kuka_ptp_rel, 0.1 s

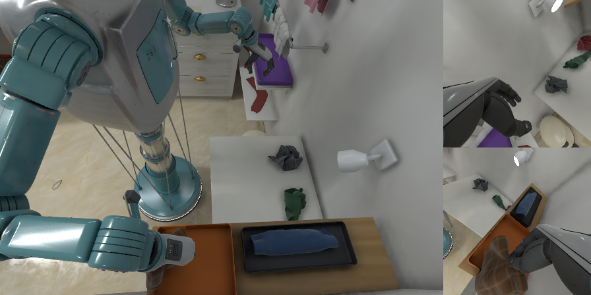R joints -30 56 42 118 68 -88 -3, 271 -488 497, -30 -4 -95, 95 12 -30, 0, tips 16 38 125, 18 51 126, 4 48 125. L joints 7 26 -14 119 13 -83 27, 427 256 418, 0 0 -100, -100 -6 0, 45, tips 15 -17 124, 21 -77 126, 4 -77 125. Torso joints 580. Base. Camera 357 -536 1079, -2 51 -86, 98 17 8

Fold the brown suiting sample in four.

R: PTP_REL {A1 0.98, A2 1.00, A3 -2.35, A4 -0.85, A5 -0.55, A6 0.87, A7 0.78}
L: GRIP(45.0)
